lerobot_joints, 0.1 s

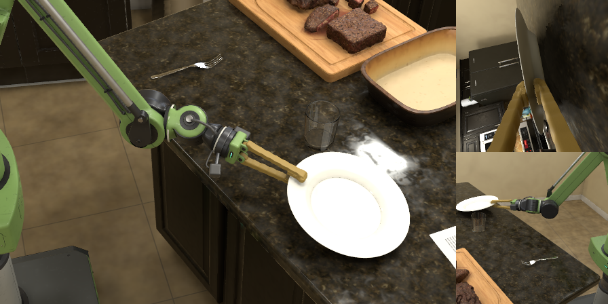R joints 26 24 146 -57 19 -31, 730 -413 75, 72 -67 -19, -14 13 -98, 4. Torso joints 146. Camera 227 -1423 1223, 23 68 -69, 95 -31 2
{"j1.pos": 26.0, "j2.pos": 23.6, "j3.pos": 146.3, "j4.pos": -57.2, "j5.pos": 19.5, "j6.pos": -30.6, "grip.pos": 4, "t1.pos": 145.9}

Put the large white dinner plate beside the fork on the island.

{"j1.pos": 26.3, "j2.pos": 20.1, "j3.pos": 148.2, "j4.pos": -70.0, "j5.pos": 16.2, "j6.pos": -18.6, "grip.pos": 0, "t1.pos": 146.0}
